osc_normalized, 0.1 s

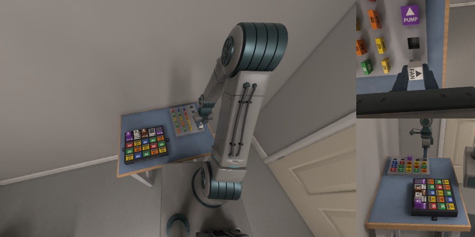R 415 -20 53, 0 0 -100, 19 -98 0, 27. Camera -2 147 710, 59 -3 -81, -5 -100 0

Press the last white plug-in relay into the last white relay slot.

[-0.008, 0.094, 0.108, 0.000, -0.002, 0.120, 1.00]
